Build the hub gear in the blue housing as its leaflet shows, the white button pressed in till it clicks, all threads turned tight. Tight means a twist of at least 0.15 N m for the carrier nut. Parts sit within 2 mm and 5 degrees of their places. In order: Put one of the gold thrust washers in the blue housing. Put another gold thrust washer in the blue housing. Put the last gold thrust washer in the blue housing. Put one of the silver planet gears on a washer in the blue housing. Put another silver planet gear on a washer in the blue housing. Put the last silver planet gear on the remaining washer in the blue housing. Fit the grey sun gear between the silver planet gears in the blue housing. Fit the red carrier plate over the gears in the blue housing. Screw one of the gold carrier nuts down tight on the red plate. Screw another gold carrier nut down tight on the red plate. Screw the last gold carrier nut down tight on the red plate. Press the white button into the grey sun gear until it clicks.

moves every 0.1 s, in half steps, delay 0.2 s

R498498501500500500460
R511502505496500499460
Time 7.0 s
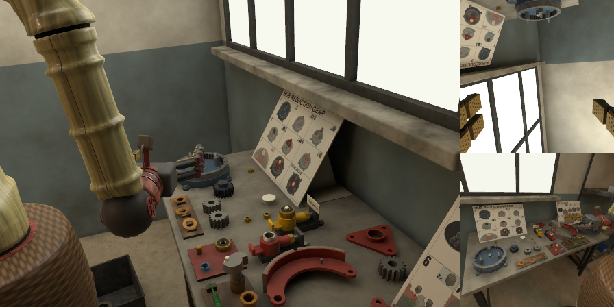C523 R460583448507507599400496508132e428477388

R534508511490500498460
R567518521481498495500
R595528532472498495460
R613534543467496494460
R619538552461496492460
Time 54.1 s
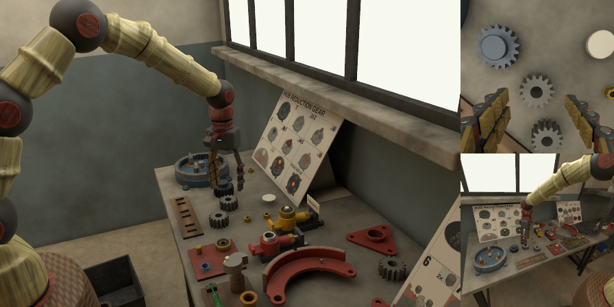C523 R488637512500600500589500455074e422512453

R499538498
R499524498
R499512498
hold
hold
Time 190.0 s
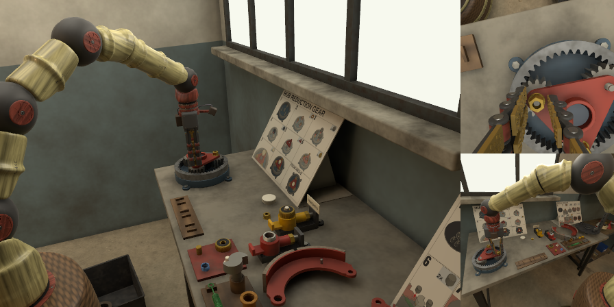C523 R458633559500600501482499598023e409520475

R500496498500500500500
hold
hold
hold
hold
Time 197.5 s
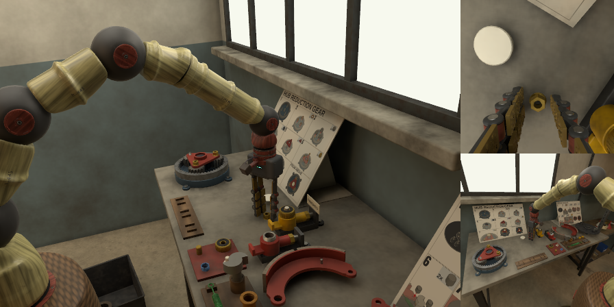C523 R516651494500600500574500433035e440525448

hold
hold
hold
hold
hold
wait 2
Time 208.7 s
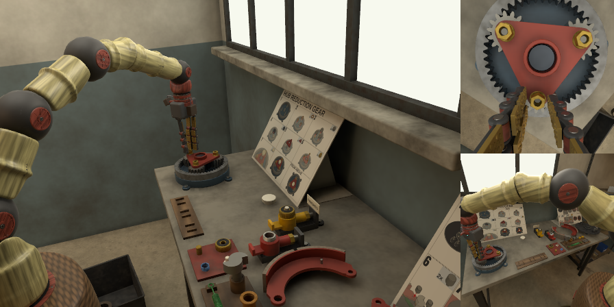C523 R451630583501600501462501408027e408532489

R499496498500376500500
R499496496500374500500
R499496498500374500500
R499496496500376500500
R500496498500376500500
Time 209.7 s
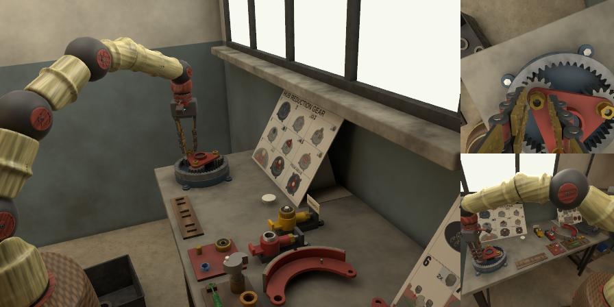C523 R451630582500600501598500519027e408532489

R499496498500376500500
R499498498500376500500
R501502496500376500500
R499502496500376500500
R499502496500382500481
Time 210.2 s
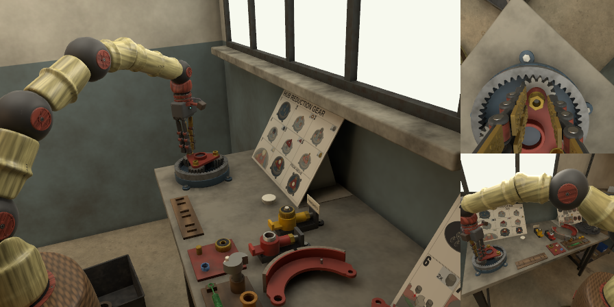C523 R451631583500600501529499596027e408533489

R499500498500416500500
R499498498500458500500
R500496498502486500500
hold
hold
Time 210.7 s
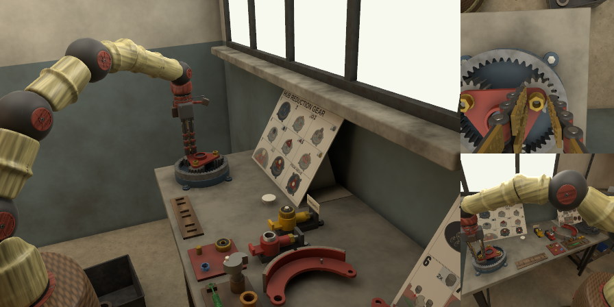C523 R451632583500600501469499595022e408533490

hold
hold
hold
R499496498500548500500
R499496498500596500500
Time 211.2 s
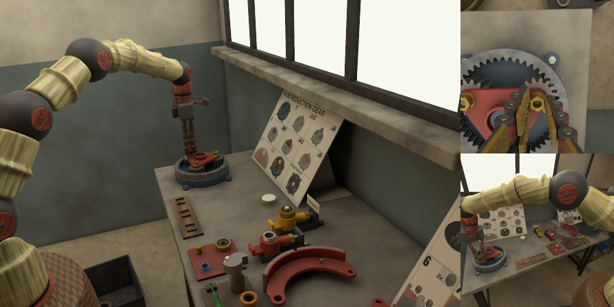C523 R451632582500600501468499595018e408533490

R499496498500624500500
R500496498500626500500
R500496498500626500500
R500496498500626500500
R500496498500626500500
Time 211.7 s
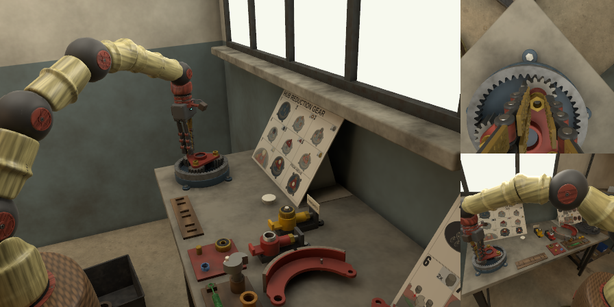C523 R451632582500600501559499581018e408533490

R500496498500626500500
R500496498500626500500
R500496498500626500500
R500496498500626500500
R500496498500626500500
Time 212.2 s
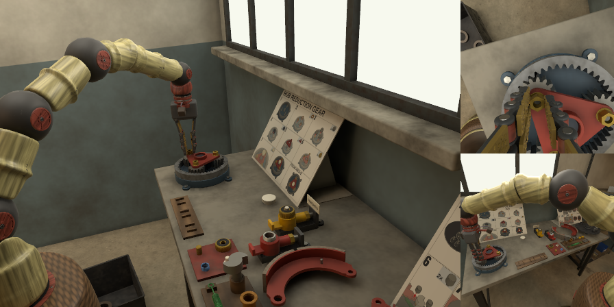C523 R451632582500600501599500485018e408533490

R500496498500624500500
R500496498500624500500
R500496498500626500500
R500496498500626500500
R500496498500626500500
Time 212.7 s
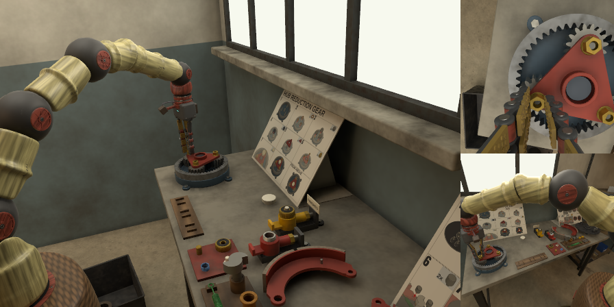C523 R451632582500600501534501406018e408533490

R500496498500626500500
R500496498500626500500
R500496498500626500500
R500496498500626500500
R500496498500626500500
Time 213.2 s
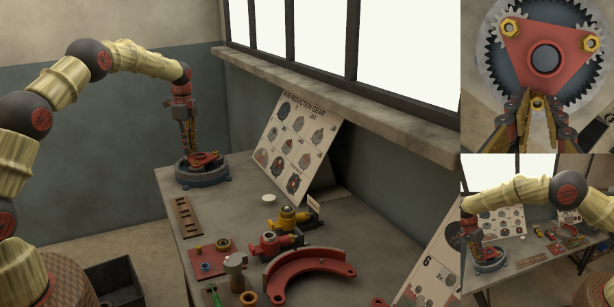C523 R451632582500600501433501426018e408533490

R500496498500626500500
R500496498500618500510
R500496498500584498509
R500496498500544498500
hold
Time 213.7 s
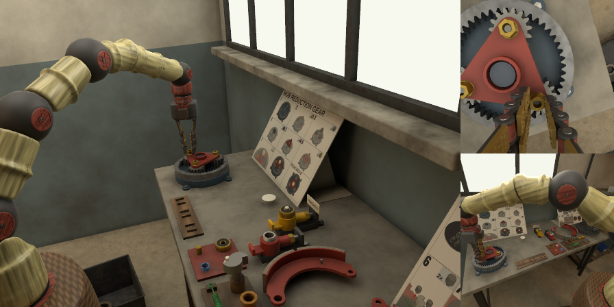C523 R451632582500600501401500515018e408533490

hold
R499496496500500500500
hold
hold
hold
hold
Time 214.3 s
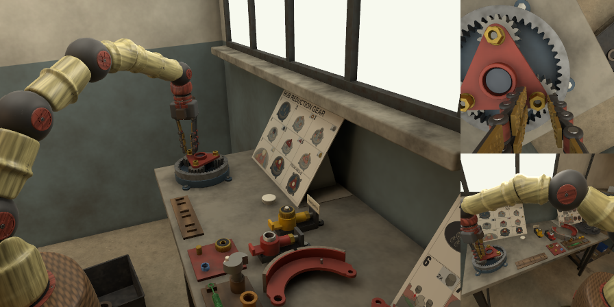C523 R451632582501600501402500521027e408533490

R499492498502452500500
R499488498502404500500
R499486496500378500500
R499488496500376500500
R499492498500376500500
R499494496500376500500
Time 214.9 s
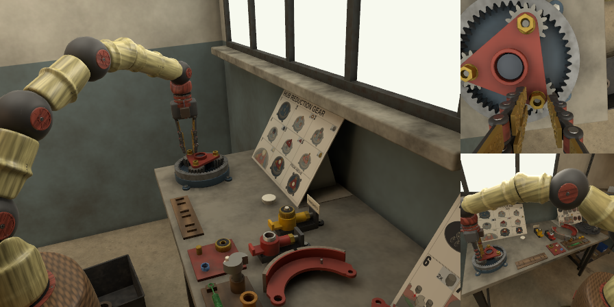C523 R451631582500600501408501460027e408532489

R499496496500374500500
R499496496500374500500
R500496498500376500500
R500496498500376500500
R501496496500376500500
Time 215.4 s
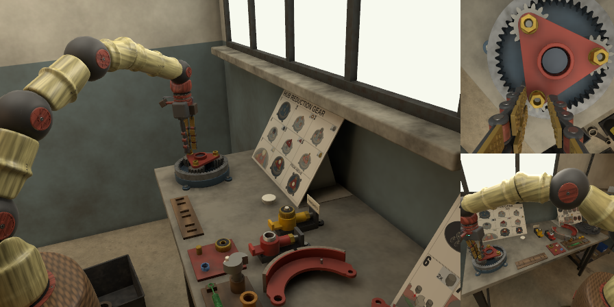C523 R451630582500600501493501400027e408532489

R499496496500376500500
R499496496500376500500
R499496498500374500500
R499496498500374500500
R499496498502376500500
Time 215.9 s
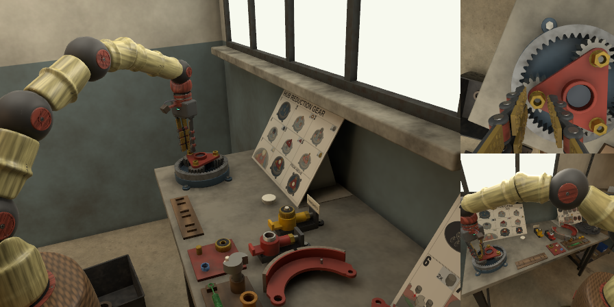C523 R451630582500600501584501446027e408532489

R499496496502376500500
R501496496500376500500
R501496496500374500500
R500498498500376500500
R499500498502376500500
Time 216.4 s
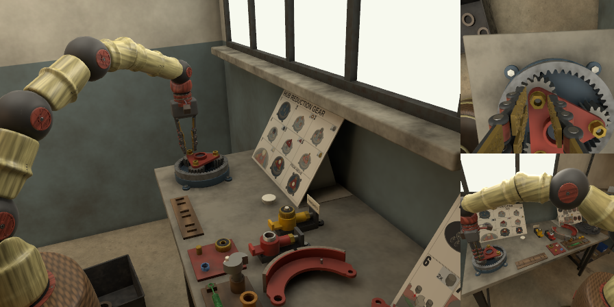C523 R451630582500600501587500549027e408533489

R499502498502376499500
R499502496502374499500
R499504496500382500481
R500502498500418500500
R500500498500458500500
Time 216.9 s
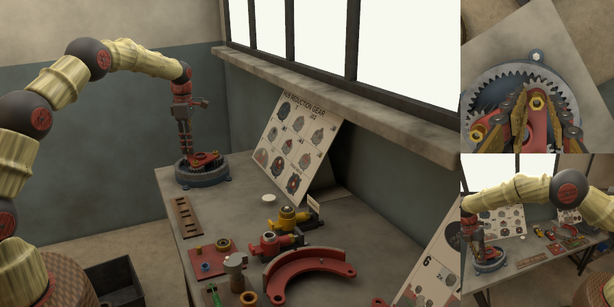C523 R451631582500600501497499600027e408533489

hold
R499494496500496500500
hold
hold
hold
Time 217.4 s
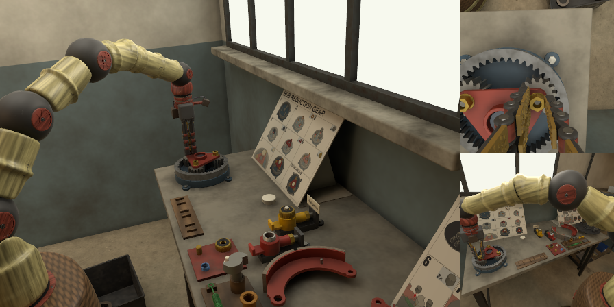C523 R451632582500600501469499595019e408533490

hold
R499494498502548500500
R499494498500596500500
R499494498500624500500
R499494498500624500500
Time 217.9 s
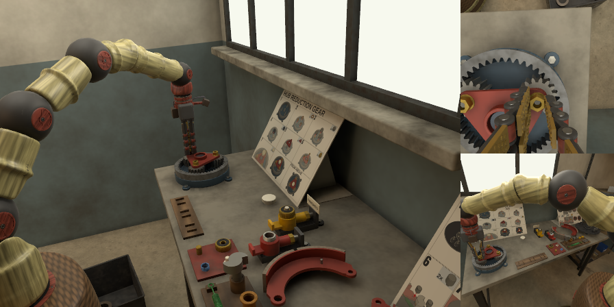C523 R451632582500600501488499599018e408533490

R499494498500626500500
R499494498500624500500
R499494498500624500500
R499494498500624500500
R499494498500626500500
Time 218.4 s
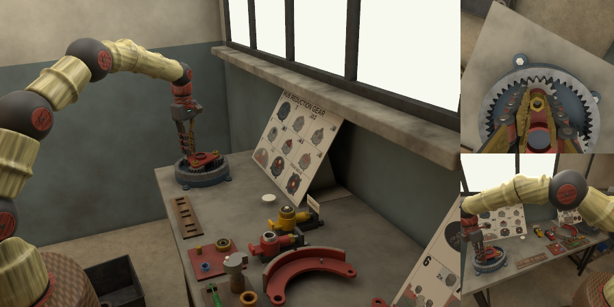C523 R451632582500600501582500557018e408533490

R499494498500626500500
R499494498500626500500
R499494498500624500500
R499494498500624500500
R499494498500624500500
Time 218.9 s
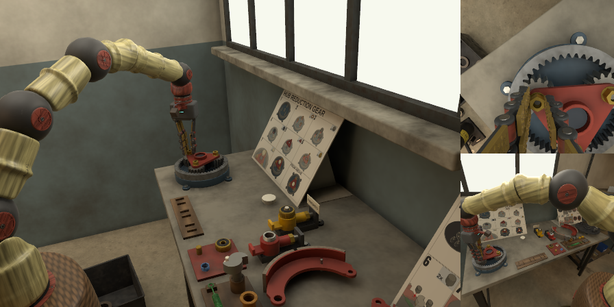C523 R451632582500600501589501454018e408533489

R499494498500626500500
R500494498500626500500
R500494498500624500500
R500494498500624502500
R499494498500624502500
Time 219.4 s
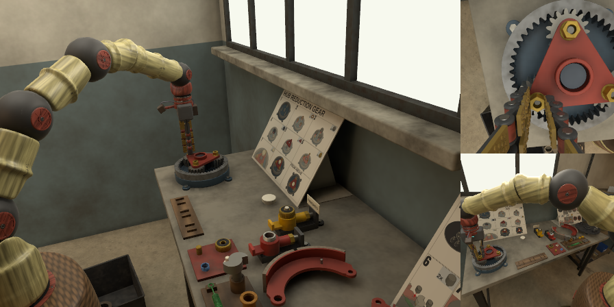C523 R451633582500600501491501400018e408533489

R499494498500626500500
R499494498500626500500
R499494498500624500500
R499494498500624500500
R499494498500618500510
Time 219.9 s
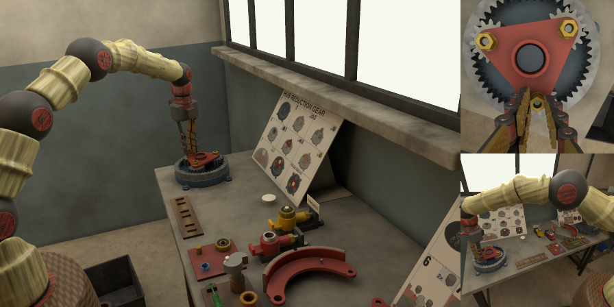C523 R451633582500600501412501452018e408533490

R499494498500584500509
R499494498500542500500
R499494498500514500500
hold
hold
